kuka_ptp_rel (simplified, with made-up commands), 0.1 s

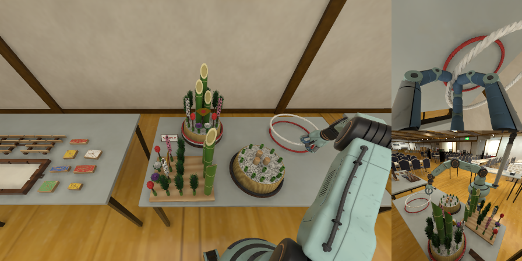R joints 52 64 59 28 40 -58, 480 -542 113, 35 -8 -93, 91 -20 36, 6, tips 0 -18 132, 6 6 133, -5 5 133. Torso joints 305. Base. Camera 49 197 817, 67 -11 -73, -16 -99 0

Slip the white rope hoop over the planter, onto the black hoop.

PTP_REL {A1 0.73, A2 -3.77, A3 5.97, A4 3.35, A5 -0.40, A6 -6.73}
GRIP(10.9)
